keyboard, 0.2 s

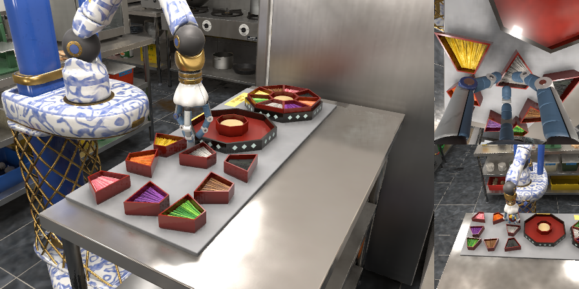R -67 460 978, 0 100 0, 78 0 -63, 22, tips 0 -19 147, 17 10 146, -17 10 146. Base. Camera 549, 0 45 89, 100 0 0

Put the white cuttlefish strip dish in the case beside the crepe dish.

> d1 f10 x1
